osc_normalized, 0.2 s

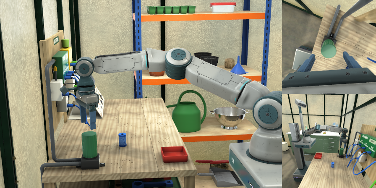R 702 -241 183, 0 -1 -100, 44 -90 1, 86. Base. Camera 578 1207 650, -6 -97 -24, -100 6 -2

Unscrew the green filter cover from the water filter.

[-0.004, 0.006, -0.155, 0.000, 0.001, 0.006, -0.37, 0.000, 0.000, 0.000]
